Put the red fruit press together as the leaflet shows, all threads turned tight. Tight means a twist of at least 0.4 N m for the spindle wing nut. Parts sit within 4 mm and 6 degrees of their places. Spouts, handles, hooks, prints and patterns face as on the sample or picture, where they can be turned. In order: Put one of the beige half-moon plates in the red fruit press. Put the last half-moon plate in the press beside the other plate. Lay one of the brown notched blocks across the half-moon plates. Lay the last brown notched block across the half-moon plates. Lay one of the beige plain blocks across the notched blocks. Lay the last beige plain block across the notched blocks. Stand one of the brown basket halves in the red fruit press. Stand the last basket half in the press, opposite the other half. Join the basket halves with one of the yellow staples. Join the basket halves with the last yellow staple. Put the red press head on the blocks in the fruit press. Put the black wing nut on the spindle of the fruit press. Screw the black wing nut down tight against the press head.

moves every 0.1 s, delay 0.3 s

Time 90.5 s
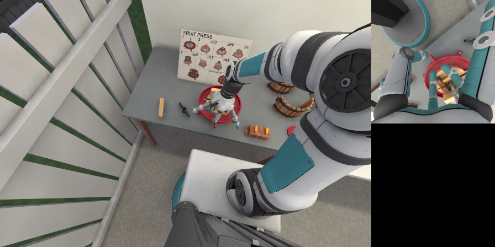C565 R534665334484598486526518595040t500472647i613463629m517522646r483523646l387463629e549532272

R500501500501499500500m500501500r500501500
R492504503503494501500t500498500m501502500r499502500
R483508507505488502500
R472512513509480503500
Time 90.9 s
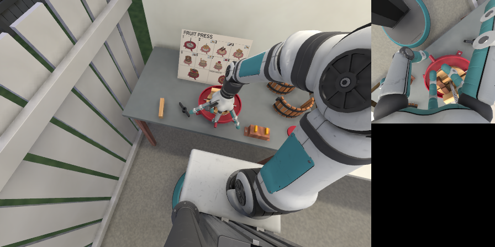C565 R534665335484598486526517595040t500472647i613463629m517522646r483523646l387463629e549532272

R464515518512474504500
R459517520513471504500
R457518520514469503500
R456518521515468502500
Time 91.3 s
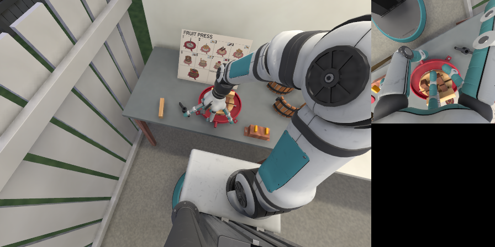C565 R524669339483598493503508600044t500470647i613463629m517524646r482524646l387463629e547533275

R456518521515469501500
R456518521515469500500
R455518521515469500500
R456518522512468500500
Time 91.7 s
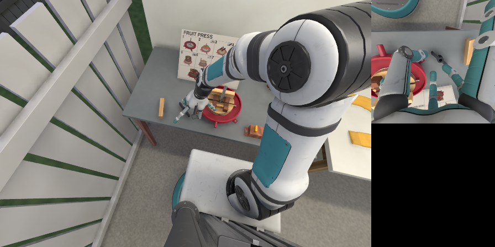C565 R505676349481598504457488589044t500470647i613463629m518524646r482525646l387463629e540537284

R456518522509468499500
R456518523505468500500
R457518522502468501500
R462519520500471502500
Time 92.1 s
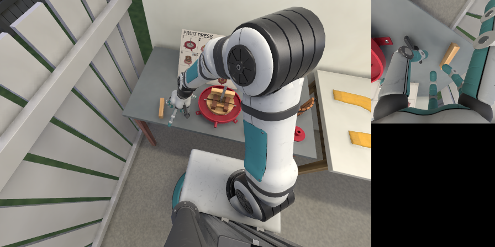C565 R485684359478597513421474555044t500470647i613463629m518524646r482525646l387463629e529544294

R468518516500475503500
R478515511500483503500
R488512506500491502500
R496507502501496501500
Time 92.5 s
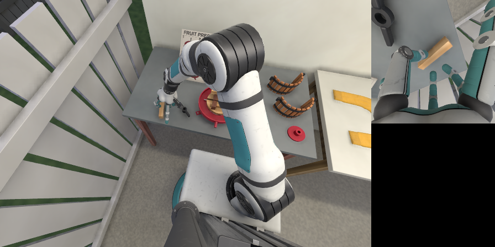C565 R467693368473596503405473514044t500470647i613463629m518524646r482525646l387463629e520556305

hold
R501500499
hold
R500501499
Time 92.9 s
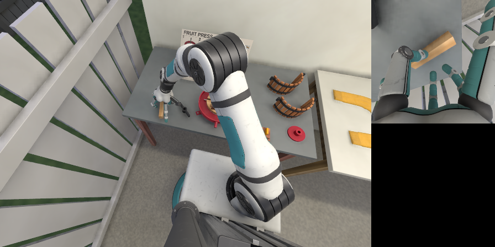C565 R462697371471596500404471500044t500470647i613463629m518524646r482525646l387463629e516564310

R500507499
R500513499500501500500
R500518500
R501519500
R501515499
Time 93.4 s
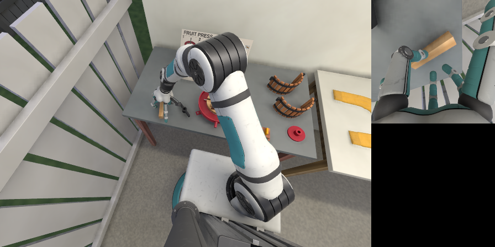C565 R462698371471596500404471501044t500470647i613463629m518524646r482525646l387463629e515564311

R501510499
hold
R500501499
hold
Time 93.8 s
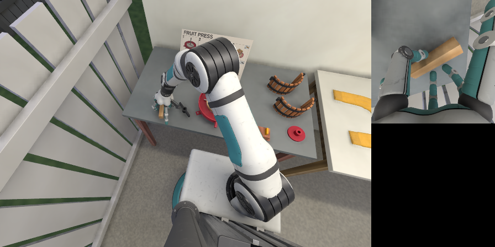C565 R462705371471596500404471502044t500470647i613463629m518524646r482525646l387463629e514569314

Rt500503500m498497500r502497500
Rt500505500m497496500r503496500
Rt500505500
Rt500505500m497496500r503496500
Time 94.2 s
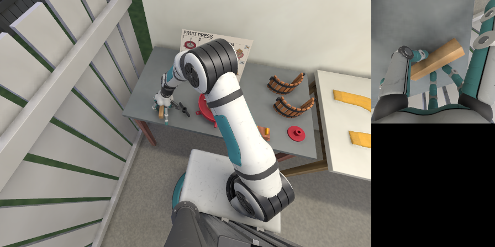C565 R462706371471596500404471502044t500470647i613463629m518524646r482525646l387463629e514570314

Rt500505500m497496500r503496500
Rt500505500m497496500r503496500
Rt500505500m497496500r503496500
Rt500500499m500499500r501498500
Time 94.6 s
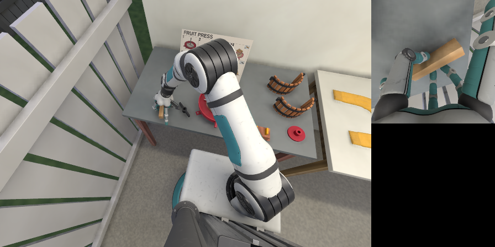C565 R462706371471596500404471502033t500476647i613463629m514520647r486520647l387463629e514570314

Rt500505497i498501501m497495497r502496497l501500501
Rt500511494i494502505m495491495r505492495l505502505
Rt500516492i494502505m493489493r507489493l506502505
Ri494502505l506502505
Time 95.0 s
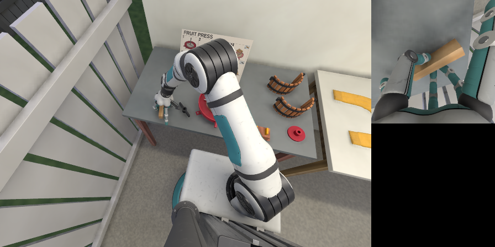C565 R462706371471596500404471502028t500478647i613463629m512518647r488518647l387463629e514570314

R501498499i494502505r504491495l506502505
R501495499i494502505m497491495r503491496l506502505
R501488499i494502504r502491496l506502505
R501479499i494502504m498490496l506502504
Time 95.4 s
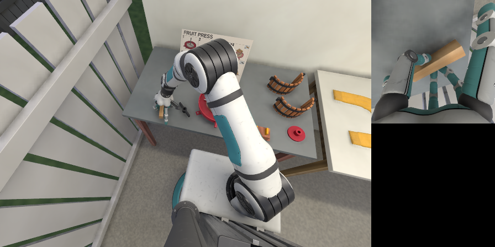C565 R462706371471596500404471502022t500480646i606466635m510516645r491516645l394465635e514570314

R501475499i494502504
R501477499i493502504r502490496
R500484499t500515492i493502504r501490496l504501502
R500493499l505501503
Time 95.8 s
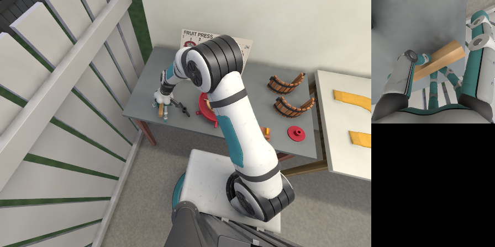C565 R462700371471596501404471502022t500480646i599468640m510516645r491516645l401468640e515566312

Ri495502502m499490496l505502503
hold
hold
R508497493500505499500
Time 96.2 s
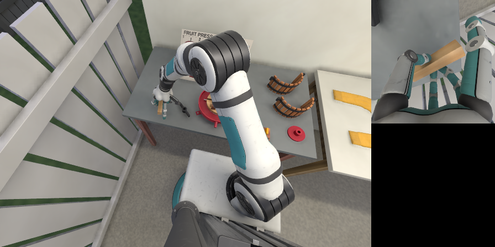C565 R462694371471596500404471502022t500480646i592470644m510515645r490515645l405469643e516562309

R517494486500511498500
R525491479500516498500m500489496r500490496l502500500
R532490474500520497500
R536488471500523497500m500489495l502500501
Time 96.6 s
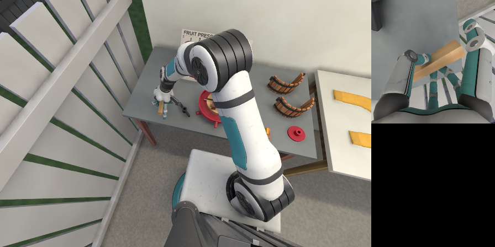C565 R464693369472596502404472507022t500480646i589471645m510515645r490515645l407470644e517561308

R538488470500525497500r499489496l502501501
R540488473499525498500
R541489477499525498500
R543489483498525498500
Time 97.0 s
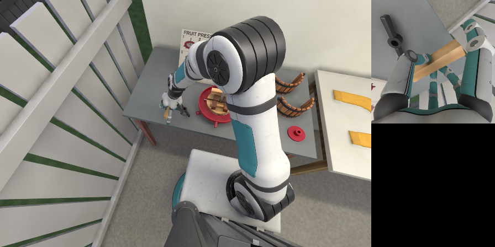C565 R478688359477597510410475537022t500480646i589471645m510515645r490515645l409470644e523550299

R544490489498525498500m501489496
R544490492498526499500
R544490494498526499500
R545490495498525499500
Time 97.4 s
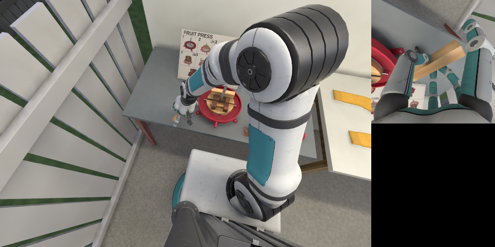C565 R497683350485598516431478569022t500479646i589471645m510515645r490515645l411471645e531541289

R545490495498525499500
R545490496499525499500t500516491m502489496r498490497
R544491498500525499500
R541491506500524499500
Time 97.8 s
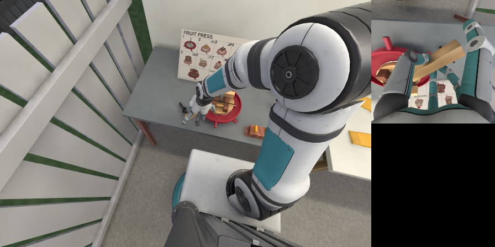C565 R516678347492598517462481591022t500479646i589471645m510515645r490515645l411471645e540536282

R538492515501523499500
R534494525501521499500
R529497530501518499500
R523501529502513499500
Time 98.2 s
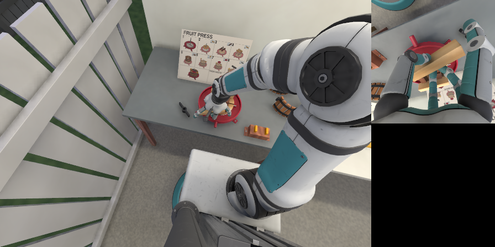C565 R535674349499598519498481598022t500479646i589471645m510514645r490515645l411471645e546533276

R516505524502509500500m503489496r497490496
R510507516501505500500
R505508508
R502505503
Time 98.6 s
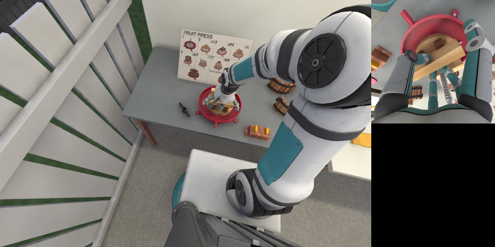C565 R547673361505598520522479595022t500479646i589471645m510514645r489515645l411471645e548535282

hold
hold
hold
R500503500t500517490m503490497r497490497
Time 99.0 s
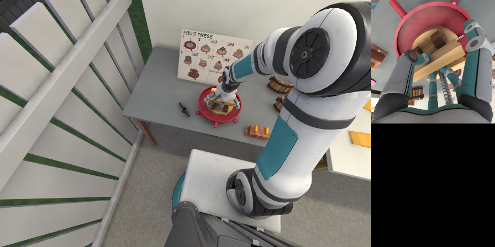C565 R548676365505598520525479595022t500479646i589471645m511514645r489515645l411471645e549537287

R501506501
R501508502500501501500
R501508502
R501506500
R501505498
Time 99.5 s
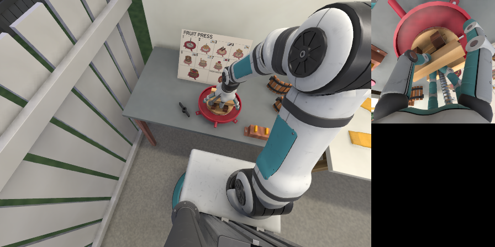C565 R548677365505598520525479595023t500479646i589471645m511515645r489515645l411471645e549538288

R501504497
R500502497
R500501498
R501502499
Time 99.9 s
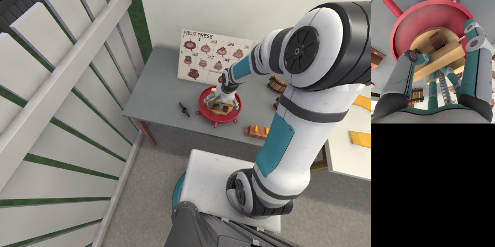C565 R548680366505598520526479594023t500480646i589471645m511515646r488515646l411471645e549539291

R501503500
R501503500
hold
hold
